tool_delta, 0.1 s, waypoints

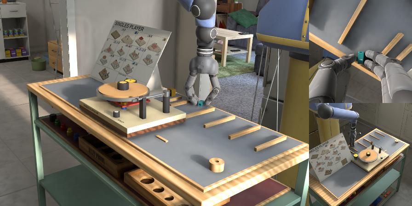R 195 469 1379, 0 100 1, -93 0 36, 24, tips 0 -23 176, 15 23 178, -15 23 178. Base. Camera 500, 1 33 94, 100 -3 0

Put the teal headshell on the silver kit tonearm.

R500500501500500499491t500504500i500495500m500495500 B500500500
